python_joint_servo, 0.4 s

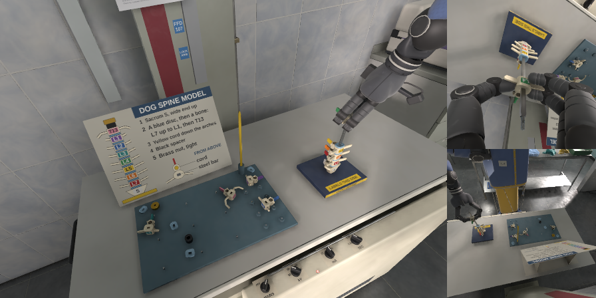R joints 141 65 -128 139 -69 3 54, 591 -336 227, 33 9 -94, -28 96 0, 20, tips 0 -22 159, 15 20 160, -15 21 160. Torso joints 654. Base. Camera 264 182 616, 69 -27 -67, -44 -89 -9
arm.servo_j([2.461, 1.131, -2.239, 2.419, -1.212, 0.058, 0.950])
arm.gripper.move(0.020)
arm.move_thumb(0.000, -0.022, 0.159)
arm.move_index(0.015, 0.020, 0.160)
arm.move_middle(-0.015, 0.021, 0.160)
torso.move(0.654)
base.move(0.000, 0.000, 0.000)

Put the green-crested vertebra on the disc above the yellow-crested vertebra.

arm.servo_j([2.326, 1.175, -2.262, 2.456, -1.137, -0.147, 0.921])
arm.gripper.move(0.005)
arm.move_thumb(0.000, -0.019, 0.158)
arm.move_index(0.015, 0.018, 0.160)
arm.move_middle(-0.015, 0.017, 0.158)
